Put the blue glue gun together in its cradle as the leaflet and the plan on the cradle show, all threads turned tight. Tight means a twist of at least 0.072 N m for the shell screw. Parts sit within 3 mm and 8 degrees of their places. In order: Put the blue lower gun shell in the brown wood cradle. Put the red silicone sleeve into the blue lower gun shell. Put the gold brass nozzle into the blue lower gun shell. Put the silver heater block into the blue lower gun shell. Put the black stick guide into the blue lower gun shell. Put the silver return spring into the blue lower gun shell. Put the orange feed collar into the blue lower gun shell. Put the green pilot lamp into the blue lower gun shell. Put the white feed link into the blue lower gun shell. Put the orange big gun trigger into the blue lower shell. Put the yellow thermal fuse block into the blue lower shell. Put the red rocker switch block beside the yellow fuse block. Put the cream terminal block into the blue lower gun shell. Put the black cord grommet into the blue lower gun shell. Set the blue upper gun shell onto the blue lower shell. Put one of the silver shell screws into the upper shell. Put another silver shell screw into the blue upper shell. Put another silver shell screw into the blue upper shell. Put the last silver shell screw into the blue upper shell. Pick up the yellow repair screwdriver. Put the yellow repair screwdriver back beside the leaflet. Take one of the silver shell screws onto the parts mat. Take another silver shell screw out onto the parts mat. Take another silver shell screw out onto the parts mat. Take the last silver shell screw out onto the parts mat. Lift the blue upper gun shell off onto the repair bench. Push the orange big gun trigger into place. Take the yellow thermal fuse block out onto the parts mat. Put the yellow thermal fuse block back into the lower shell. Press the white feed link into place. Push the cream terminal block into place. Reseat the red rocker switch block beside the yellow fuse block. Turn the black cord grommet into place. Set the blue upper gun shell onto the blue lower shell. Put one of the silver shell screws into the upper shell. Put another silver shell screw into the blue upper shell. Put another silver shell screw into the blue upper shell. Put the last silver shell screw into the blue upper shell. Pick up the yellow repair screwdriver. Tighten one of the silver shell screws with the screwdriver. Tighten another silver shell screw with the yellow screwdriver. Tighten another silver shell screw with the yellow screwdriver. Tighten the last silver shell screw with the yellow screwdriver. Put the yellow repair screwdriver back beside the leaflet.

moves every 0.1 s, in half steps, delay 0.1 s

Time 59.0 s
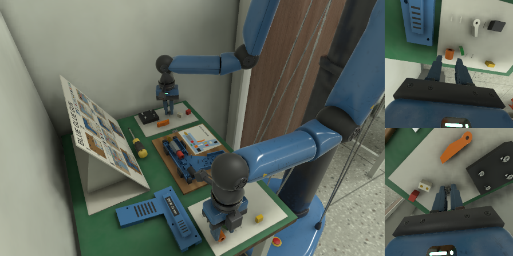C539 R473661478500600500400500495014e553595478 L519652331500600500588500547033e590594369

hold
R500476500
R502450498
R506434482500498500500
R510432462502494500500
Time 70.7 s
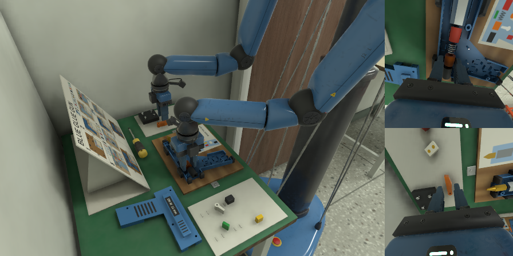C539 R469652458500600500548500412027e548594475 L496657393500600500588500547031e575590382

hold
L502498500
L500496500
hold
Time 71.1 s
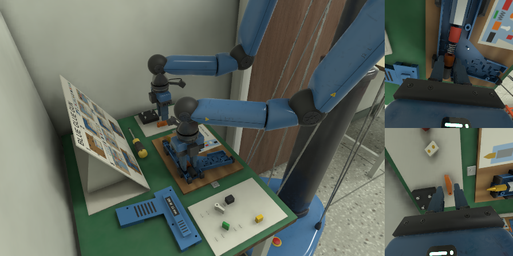C539 R469652458500600500548500412027e548594475 L497657393500600500588500547026e576590382

hold
hold
L502474500
L504448494500504500506
L516448464500520500500
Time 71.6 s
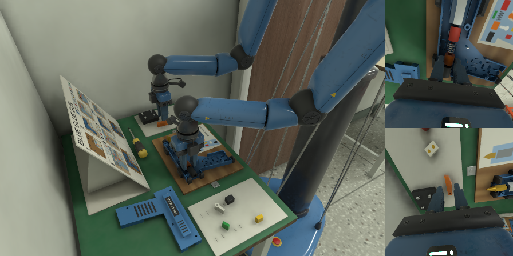C539 R469653458500600500548500412027e548594475 L497655393500600500588500547026e576590382

L531460432500538498500
L543478412500550498500
L545494402500554500500
L545500400498556500500
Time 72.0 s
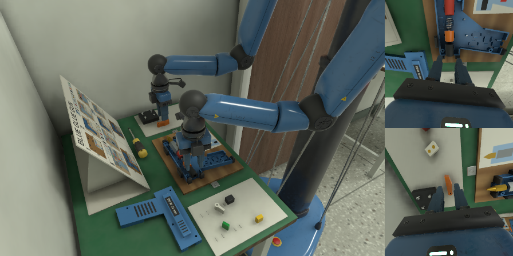C539 R469653458500600500548500412027e548594475 L503646380500600500597500523032e582592379

L545500400498558500500
L545502402500558500500
L545502402500556500500
L545502402498556500500
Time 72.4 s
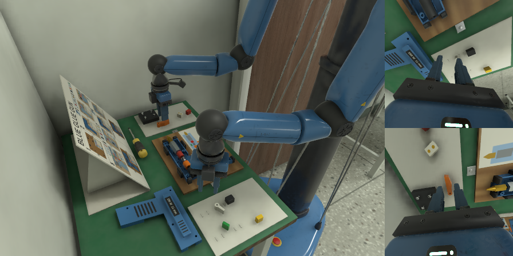C539 R469652458500600500548500412027e548594475 L513646358500600501598501479032e591594375

L543506408498552498500
L529520436498536498500
L514532468498518500500
L504522490498506500500
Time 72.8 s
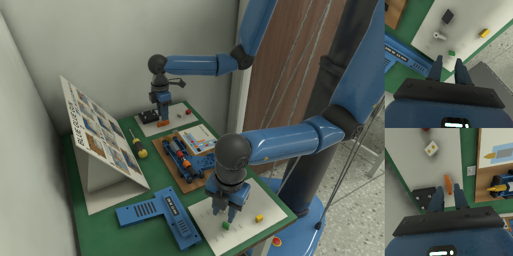C539 R469652458500600500548500412027e548594475 L522648339500600501584500446032e594595372

L500506498
hold
hold
hold
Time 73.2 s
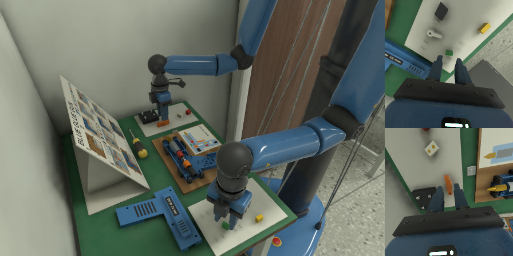C539 R469653458500600500548500412027e548594475 L522651338500600500583500444032e594595372

hold
hold
L500516502500502500500
L500532504
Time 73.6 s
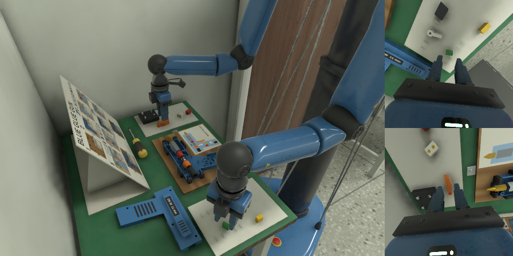C539 R469652458500600500548500412027e548594475 L522651338500600500583500444032e594595372

L500536502500502500500
L500532500
L500518500
hold
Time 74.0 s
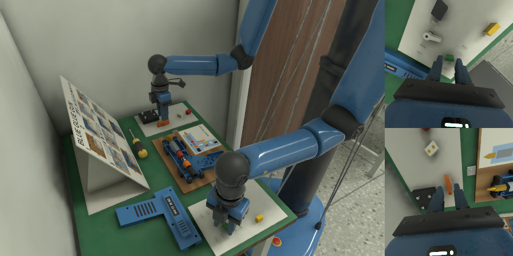C539 R469652458500600500548500412027e548594475 L522659338500600500582500443032e594595372

hold
L502500500500500500480
hold
hold
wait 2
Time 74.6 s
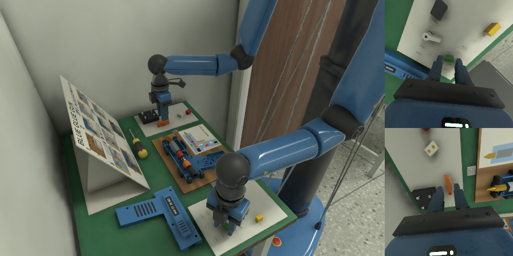C539 R469652458500600500548500412027e548594475 L522659338500600500582500443028e594595372

hold
hold
hold
L500476500
L498452504500500500490
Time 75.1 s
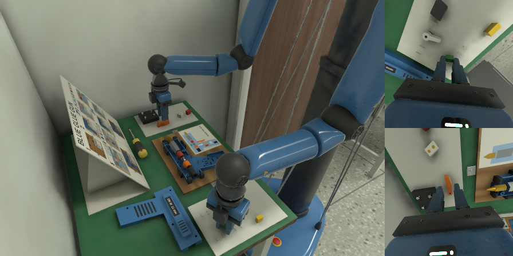C539 R469652458500600500548500412027e548594475 L522658338500600500582500443019e594595372

L488442520498504498500
L476444540498510498500
L463464562496514496500
L453488578496518496500
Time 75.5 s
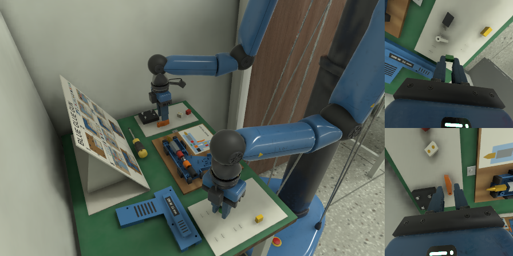C539 R469652458500600500548500412027e548594475 L518646344501600498579498439018e593595373

L451498586496518496500
L449500584496518496500
L451500584496520496500
L451500584496520496500
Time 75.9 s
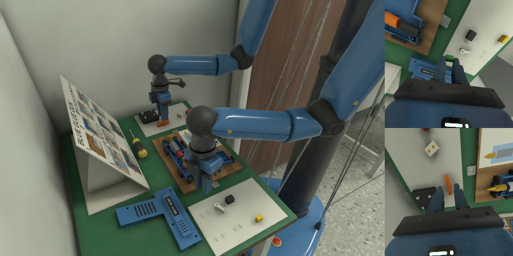C539 R469652458500600500548500412027e548594475 L507646363504600494569492428018e585593375

L451500584496520496500
L449498584496518496500
L449498584496518496500
L451500582496518496500
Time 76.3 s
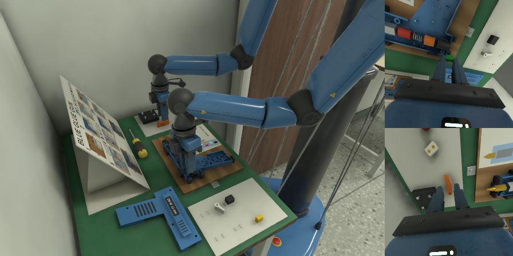C539 R469652458500600500548500412027e548594475 L496646382507599489557487419018e573589381

L457512574496518496500
L467526560498514498500
L480534534500508500500
L492534510
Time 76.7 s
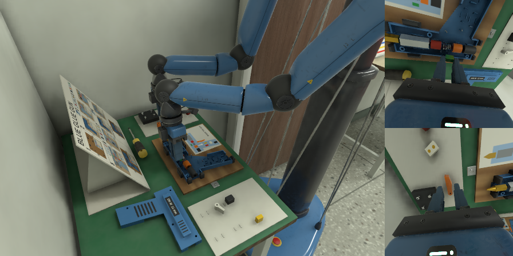C539 R469653458500600500548500412027e548594475 L487650397508599485547483413018e560583388

L500520500500500500500
hold
L500500500
hold
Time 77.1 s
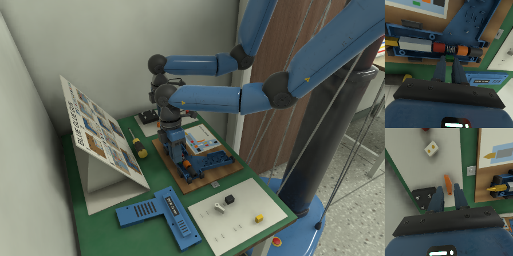C539 R469652458500600500548500412027e548594475 L486654398508599485546483413018e558581389

hold
hold
hold
L500504500
L500510500
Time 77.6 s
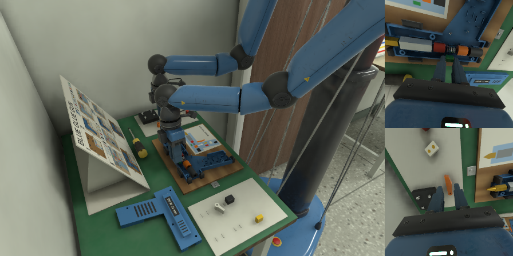C539 R469653458500600500548500412027e548594475 L486654398508599485547483413018e558581389

L500510500
L498508500
L498504502
L500502502502500502500
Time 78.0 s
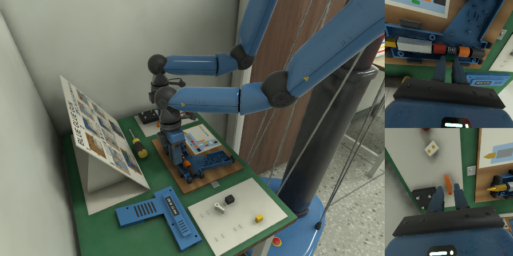C539 R469652458500600500548500412027e548594475 L486656398508599485547483413018e558581389

L500500502508502506500
L500502500516502508500
L502502498520500510500
L502502498518500510500
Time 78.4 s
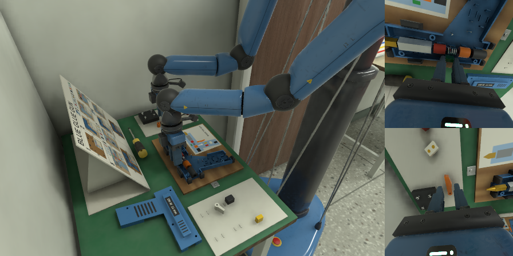C539 R469652458500600500548500412027e548594475 L486656398504600491546490412018e560583387

L500502498510500506500
hold
hold
L500500500500500500510
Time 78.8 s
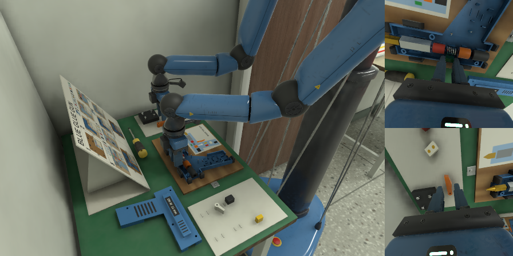C539 R469652458500600500548500412027e548594475 L486657397500600500547500412018e564585385

L500500500500500500506
hold
hold
hold
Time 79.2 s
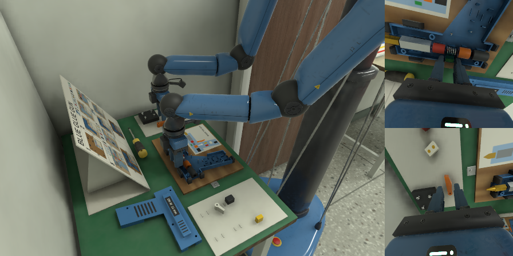C539 R469652458500600500548500412027e548594475 L486657397500600500547500412028e564585385

hold
hold
hold
L502476500
L504454498500496500500
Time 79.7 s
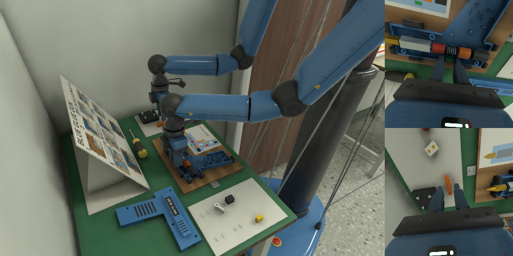C539 R469653458500600500548500412027e548594475 L486656397500600500547500412024e564585385

L512452486500482500500
L522458472500466500500
L532474458500446500500
L541492446500430498500
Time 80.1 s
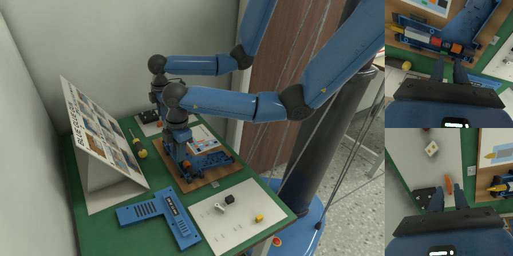C539 R469653458500600500548500412027e548594475 L490646393499600500563500422024e568587383

L547500440500424498500
L547500438500422500500
L545500438500422500500
L545500440500422500500
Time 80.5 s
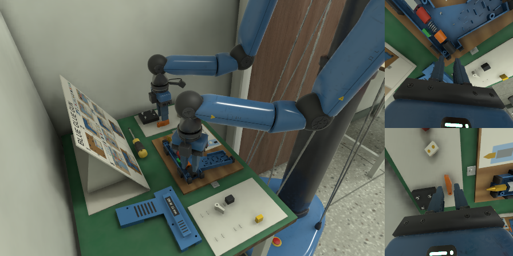C539 R469652458500600500548500412027e548594475 L500646380500600500596500470024e578591379

L547502440500422500500
L547502440500422500500
L545500440500422500500
L545500440500424498500
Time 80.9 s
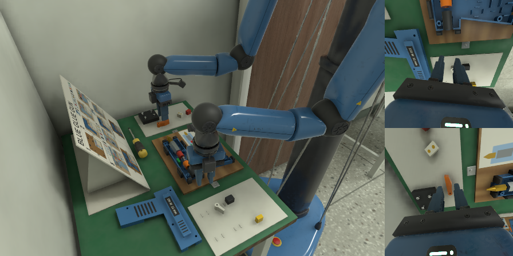C539 R469652458500600500548500412027e548594475 L510646366499600501595500530024e589594376

L541508446498430498500
L536520456498442500500
L522528472500464500500
L510532486500484500500
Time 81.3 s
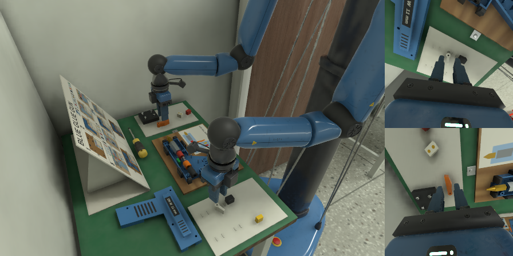C539 R469652458500600500548500412027e548594475 L519649355500600500570500571024e596595376

L502522496498494500500
hold
hold
hold
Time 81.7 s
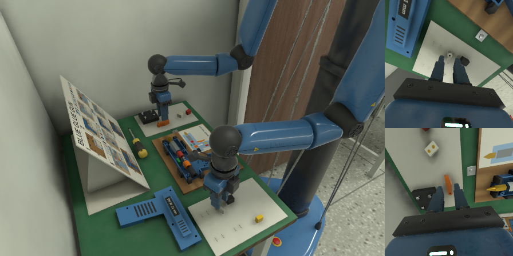C539 R469653458500600500548500412027e548594475 L519653354500600500566500575024e597595376

hold
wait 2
L500516502
L500532502
L500536502
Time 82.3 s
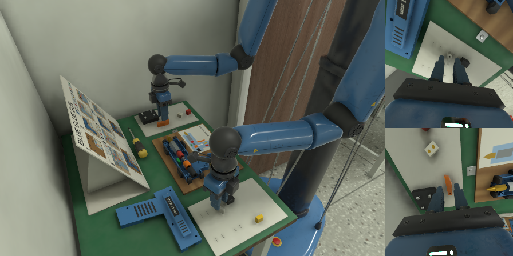C539 R469652458500600500548500412027e548594475 L519655354500600500567500575024e597595376

L500530500
L500518500
hold
hold
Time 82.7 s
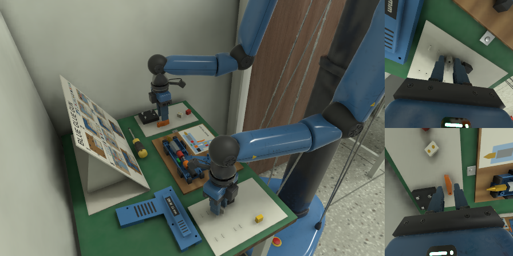C539 R469652458500600500548500412027e548594475 L519661354500600500567500575024e596595376

L500498500500500500483
hold
hold
hold
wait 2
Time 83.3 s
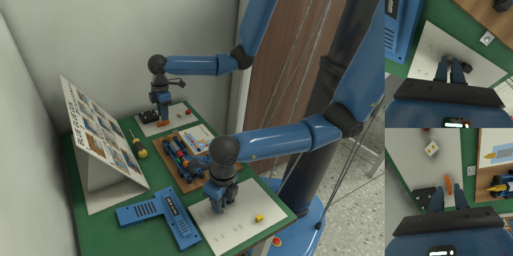C539 R469652458500600500548500412027e548594475 L519661354500600500567500575013e596595376

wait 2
L502474500
L500448502500502500500
L498438508500510500500
L494440518500522498500
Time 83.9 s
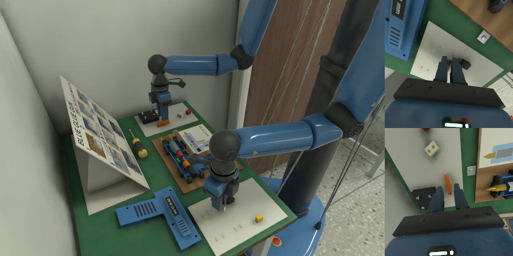C539 R469653458500600500548500412027e548594475 L519655355499600500567501574013e597595376

L488460536500544498500
L483482554502566500500
L479494562502578500500
L477498564500580500500
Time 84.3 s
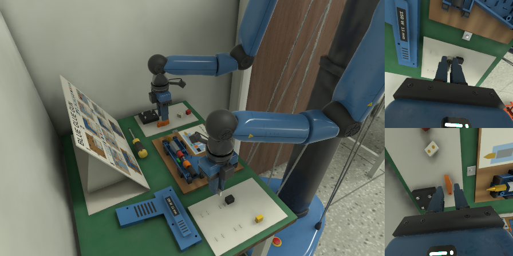C539 R469652458500600500548500412027e548594475 L517646362500600500588500548013e595595376

L477500566500582500500
L479500566502582500500
L477500566502582500500
L477500566500582500500
